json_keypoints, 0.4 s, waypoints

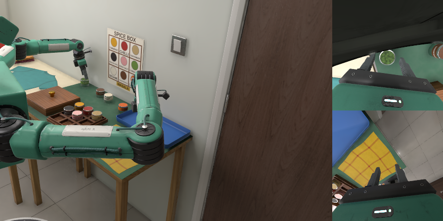R 567 -199 178, -1 0 -100, -27 -96 1, 44. L 681 670 74, 21 -4 -98, -16 -99 1, 72. Camera -32 -1078 814, 56 69 -46, 80 -59 10
{"right": {"points": [567.5, -198.7, 297.9, 575.6, -168.7, 177.7, 558.2, -229.9, 178.1]}, "left": {"points": [655.6, 674.7, 190.7, 673.6, 624.3, 73.9, 688.4, 714.8, 73.1]}}

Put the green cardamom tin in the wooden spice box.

{"right": {"points": [567.3, -198.8, 298.0, 575.4, -168.8, 177.9, 558.0, -229.9, 178.2]}, "left": {"points": [655.9, 674.1, 187.8, 674.6, 624.8, 70.6, 688.9, 715.3, 70.6]}}
